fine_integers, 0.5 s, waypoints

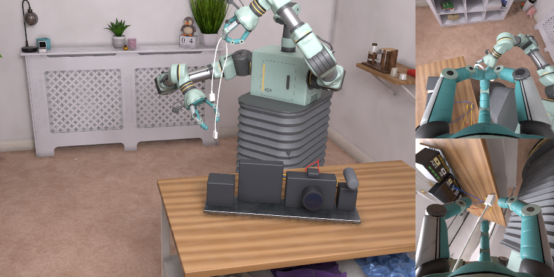R 460 -114 185, 6 67 -74, -99 -4 -12, 56, tips 0 -36 147, 31 18 146, -31 18 147. L 467 -44 531, 24 -67 -70, -50 -71 50, 0, tips 0 8 133, 6 -4 133, -7 -4 133. Base. Camera 1995 964 854, -76 -54 -36, -58 81 2
45964,-11365,18500,-18390,16846,5812,5573,0,-3579,14666,3109,1785,14615,-3101,1821,14687,46730,-4395,53065,23629,-5272,5371,0,0,762,13307,608,-396,13289,-651,-385,13315,0,0,0

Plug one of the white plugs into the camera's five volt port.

45982,-11367,18490,-18389,16845,5811,5580,0,-3649,14652,3114,1797,14609,-3087,1824,14693,46718,-4391,53077,23626,-5272,5372,1214,0,-849,11950,-1431,882,11154,1520,819,11125,4,-11,0
